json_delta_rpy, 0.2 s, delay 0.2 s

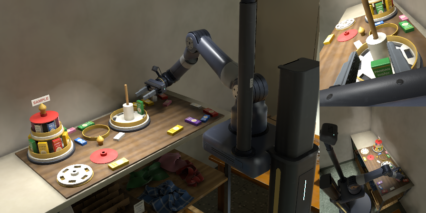R 619 166 128, -12 97 -19, 99 13 1, 50. Base. Camera -925 1080 890, 76 -50 -42, -57 -82 -6

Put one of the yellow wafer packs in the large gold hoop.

{"arm": {"position": {"x": -26.7, "y": -9.8, "z": 5.6}, "rotation": {"roll": -6.7, "pitch": -3.3, "yaw": 13.4}}}
